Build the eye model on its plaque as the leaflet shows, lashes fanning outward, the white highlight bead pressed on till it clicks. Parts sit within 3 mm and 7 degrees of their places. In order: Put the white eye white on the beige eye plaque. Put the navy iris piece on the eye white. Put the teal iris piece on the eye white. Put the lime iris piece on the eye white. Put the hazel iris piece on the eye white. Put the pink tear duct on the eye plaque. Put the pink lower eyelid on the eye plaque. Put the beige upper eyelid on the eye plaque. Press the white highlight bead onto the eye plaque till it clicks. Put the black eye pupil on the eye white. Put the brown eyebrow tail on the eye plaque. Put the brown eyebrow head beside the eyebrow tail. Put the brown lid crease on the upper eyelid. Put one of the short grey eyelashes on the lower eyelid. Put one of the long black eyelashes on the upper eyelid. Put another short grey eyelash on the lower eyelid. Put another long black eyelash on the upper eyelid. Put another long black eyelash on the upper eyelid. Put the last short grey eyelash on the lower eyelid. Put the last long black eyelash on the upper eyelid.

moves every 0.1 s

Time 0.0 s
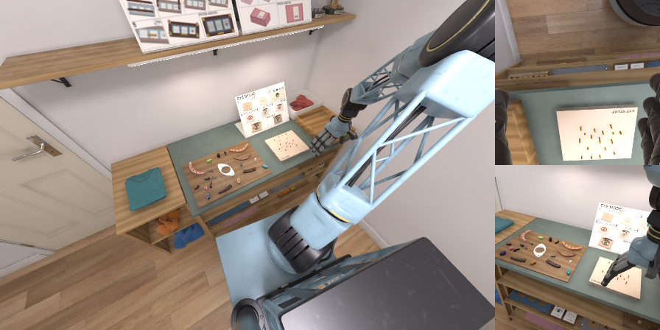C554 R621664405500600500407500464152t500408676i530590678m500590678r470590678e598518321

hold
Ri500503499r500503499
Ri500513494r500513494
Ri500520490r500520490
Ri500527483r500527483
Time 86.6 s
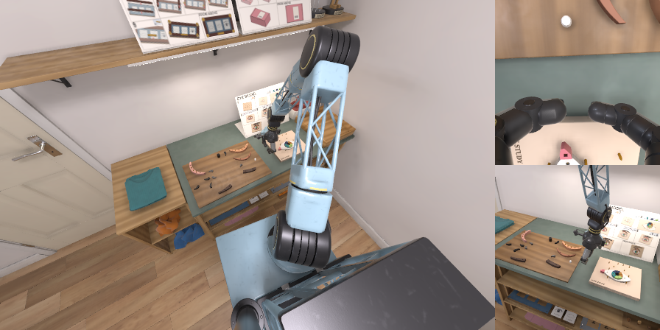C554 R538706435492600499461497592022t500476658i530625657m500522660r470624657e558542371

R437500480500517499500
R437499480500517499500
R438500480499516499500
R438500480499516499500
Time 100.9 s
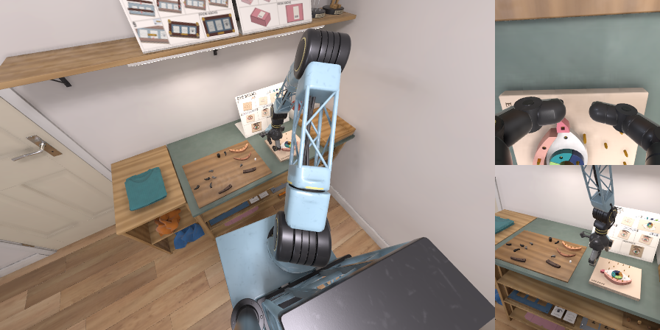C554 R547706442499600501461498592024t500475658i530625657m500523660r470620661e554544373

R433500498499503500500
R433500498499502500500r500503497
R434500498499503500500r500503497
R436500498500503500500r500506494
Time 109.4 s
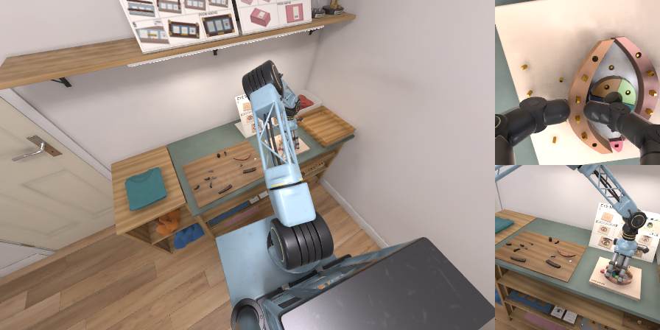C554 R578708464507600499529497404013t500480659i530618663m500516661r470617663e521571388

R500505500
R500505500
R500504500
R500504500
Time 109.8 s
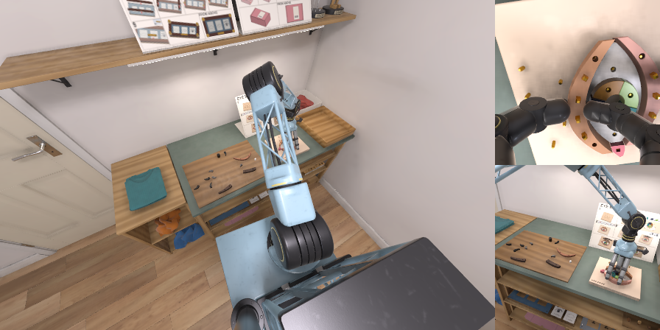C554 R578710464507600499529497404013t500480659i530618663m500516661r470617663e522572388

R500505500
R500504500
hold
hold
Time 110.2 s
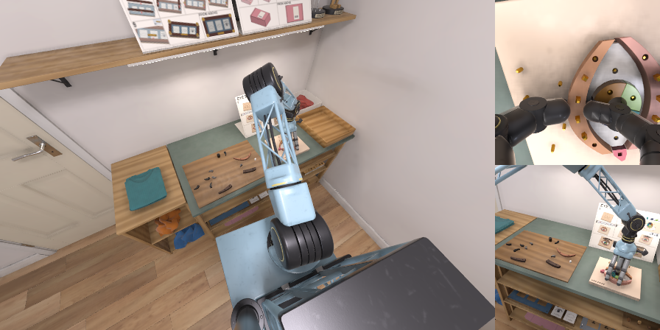C554 R578712464507600499529497404013t500480659i530618663m500516661r470617663e522573389

Rt500507496i500502498m500489494r500505496
Rt500502499i500501499m500496498r500502499
Rt500499500i500500501m500501500r500499501
Ri500501499
Rt500498500
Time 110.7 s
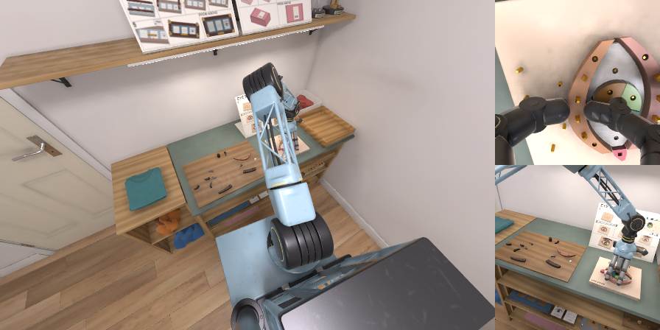C554 R578712464507600499529497404014t500480658i530617664m500517661r470618663e522573389

Rm500502500
Rt500496500m500504500
Rt500497500m500505500
Rt500498500m500503500
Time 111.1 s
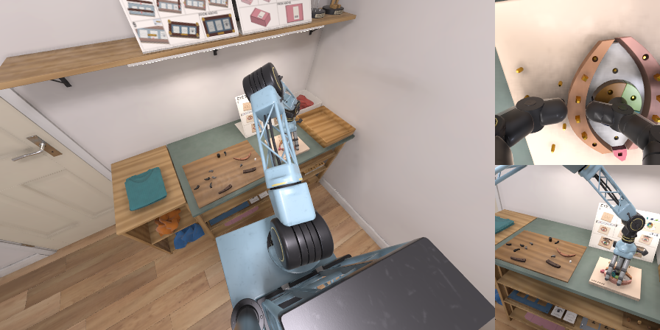C554 R578712464507600499529497404020t500477659i530618663m500520661r470617663e522573389

hold
hold
R500497500
R499493499500499500500
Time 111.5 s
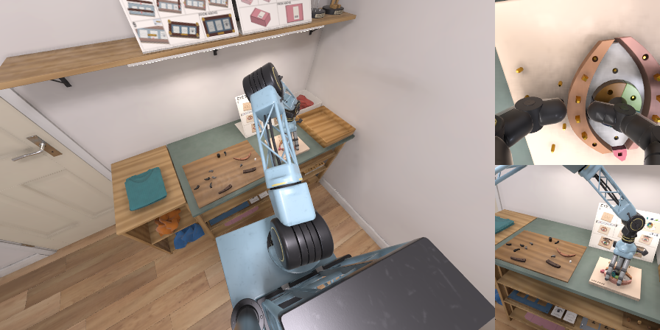C554 R578712464507600499529497404022t500476658i530618663m500521661r470617663e522573388

R498487498500498500500i500502498r500502498
R495484496500496500500t500501500i500505496r500505496
R488488491500489501500i500505495r500506495
R479493485500481501500i500504496r500505496
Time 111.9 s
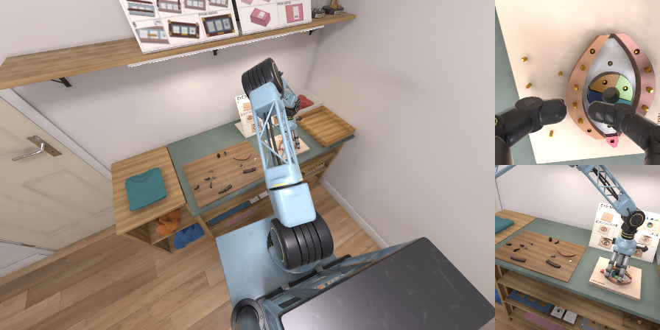C554 R576706462507600500536497407021t500477658i530623659m500521661r470621660e521567386

R469498477500471501500m500499499r500503497
R461499472500464501500i500505496
R455499467499459502500i500505496r500501499
R452499465499457502500
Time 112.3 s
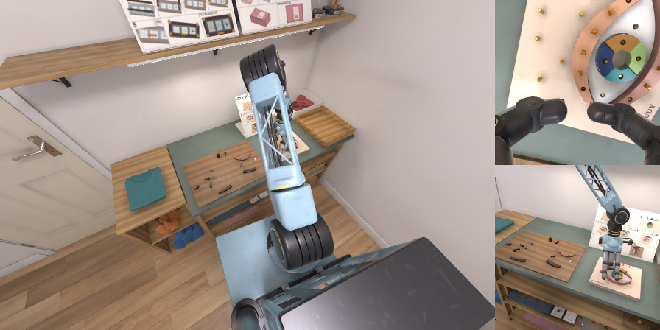C554 R562706452505600502574498433020t500477658i530622660m500520660r470624657e520555378

R451499464499456502500i500503497
R451499464498456501500
R452499465498456501500
R452500466498456501500
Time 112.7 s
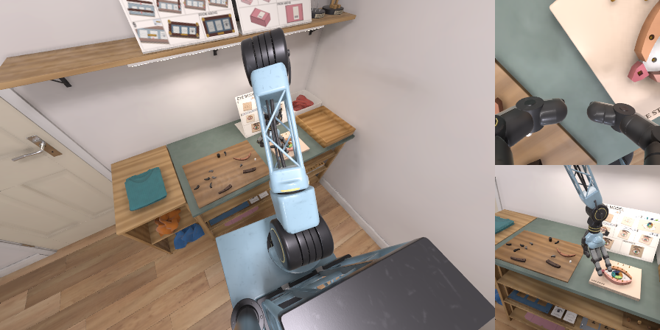C554 R542706438502600503599498489020t500477658i530624657m500520660r470625657e520544370

R455500467498459501500
R460501471497463501500
R468505478498472501500
R478509484498480501500
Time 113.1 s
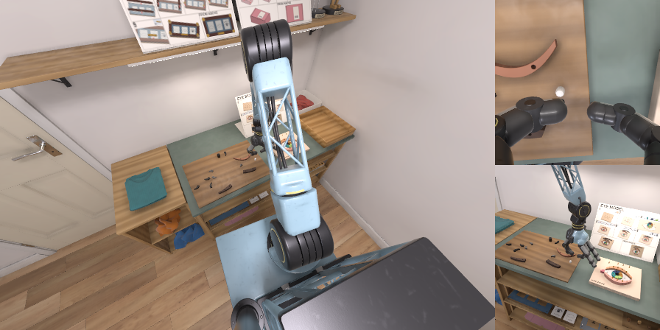C554 R526707426500600501592499540020t500477658i530624657m500520660r470625657e519539366

R488510491499489500500
R495509496
R499505499500499501500
R500502500500500501500
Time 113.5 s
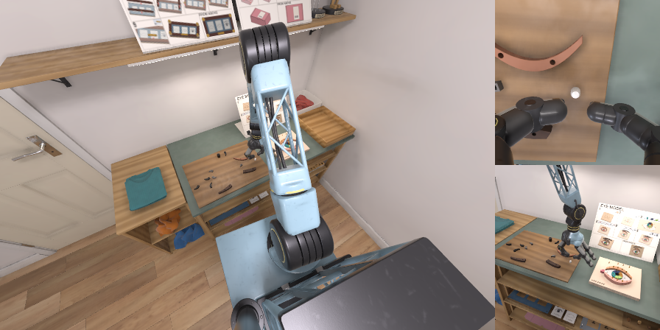C554 R522710423500600500587500549020t500477658i530624657m500520660r470625657e519540367

hold
hold
hold
R500502499
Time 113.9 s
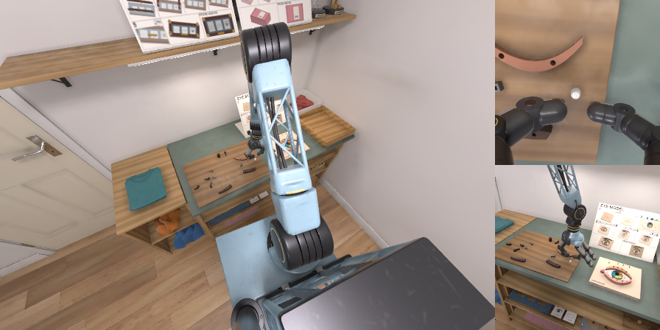C554 R522710423500600500587500549020t500477658i530624657m500520660r470625657e519540367

R499504499
R498509498
R498512499
R499514499
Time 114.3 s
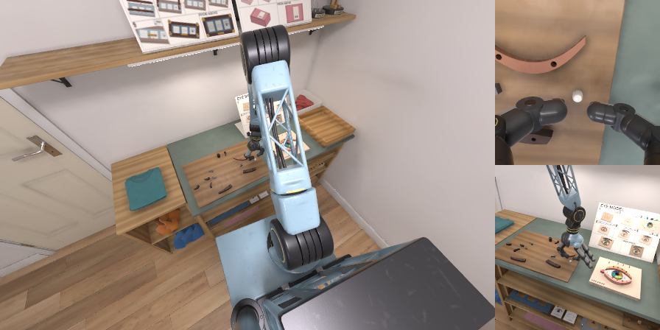C554 R521713423500600500587500549020t500477658i530624657m500520660r470625657e518542368

R500514500
R500511500
R500506500
hold
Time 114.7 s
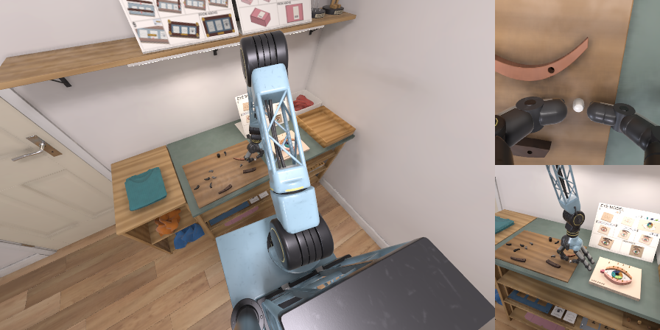C554 R521718423500600500587500549020t500477658i530624657m500520660r470625657e518545371

hold
R500500500
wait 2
R501500500t500504499m500497500
Rt500505499m500495500
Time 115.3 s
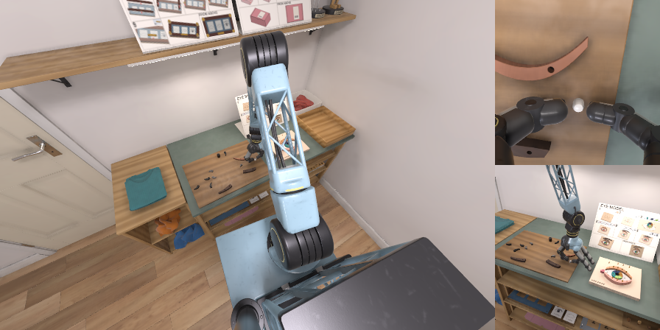C554 R522718423500600500587500549017t500478658i530624657m500519660r470625657e519545371

R501500501
Rt500504500m500495500
R500499500t500503500m500495500
Rt500503500m500495500
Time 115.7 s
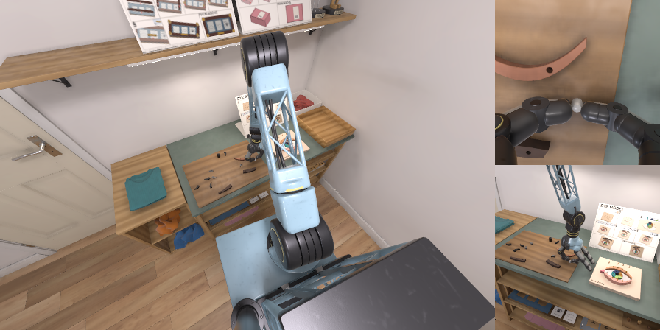C554 R522718423500600500587500549007t500483658i530624657m500513660r470625657e519545371

R500497500t500504500m500495500
R500493500t500499500m500499500
R500485500t500501498i500498501m500496497r500498502
R502477501t500504497i500493506m500493495r500493506
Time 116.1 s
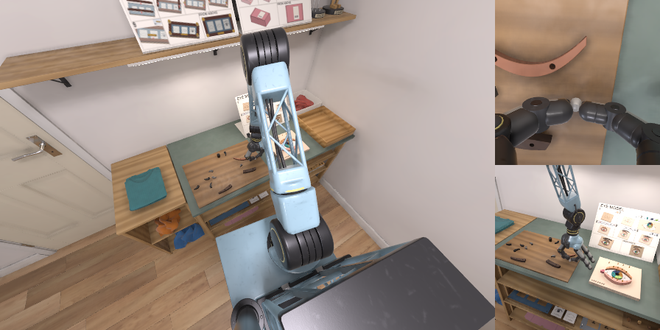C554 R522714423500600500587500549006t500483658i530623658m500511660r470624658e519543369

R507472504500499500500t500506496i500492506m500491494r500493506
R513472508i500492506m500491495r500492506
R524479514500497500500t500507496i500492506r500492506
R534487521500496500500i500492505r500492506
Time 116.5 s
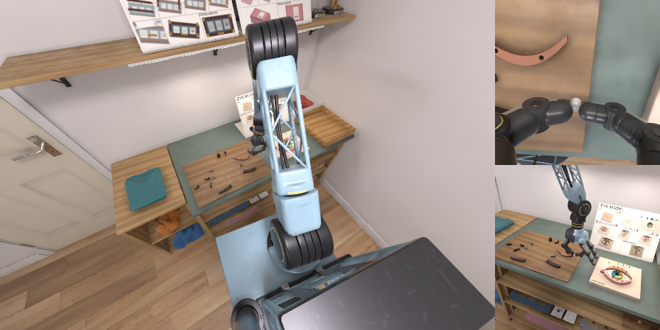C554 R529704427500600501586500552005t500483658i530613666m500511660r470614666e522537365

R545495527499495500500i500492505m500490495r500492505
R551499530499495500500i500492505r500492505
R554500532500494500500i500492504r500492505e538513516
R554500532501494500500i500492504r500492505e538514515
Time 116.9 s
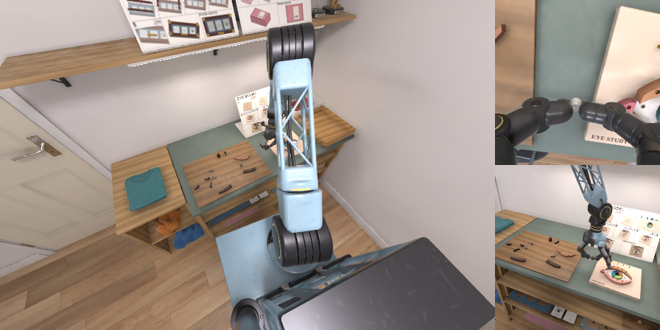C554 R549703439500600500581500558005t500483658i530603672m500511660r470604672e535541370

R554500532501494500500i500493504r500493504e536515515
R553500532500494500500e534517514
R550500530500494500500i500496503
R545501526501495500500
